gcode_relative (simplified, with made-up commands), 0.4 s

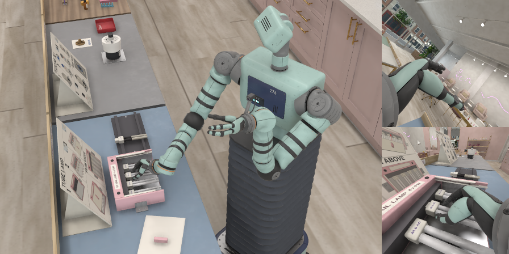R 525 -335 34, 58 -39 -72, -54 -84 2, 11, tips 13 22 104, 14 55 105, 6 37 57. L 525 112 566, 66 -74 12, -70 -67 -24, 81, tips 13 10 103, 18 -89 104, 3 -89 105. Base. Camera 1397 911 1514, -54 -55 -63, -70 71 -2

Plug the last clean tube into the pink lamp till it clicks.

T1 G91 G1 X13.1 Y-7.4 Z-3.0 A0.0 B0.0 C0.0 S0.0
T1 M100 (middle) 0.0 0.0 -3.0
T2 G91 G1 X-1.6 Y1.5 Z0.5
M100 (base) -0.3 0.1 0.0
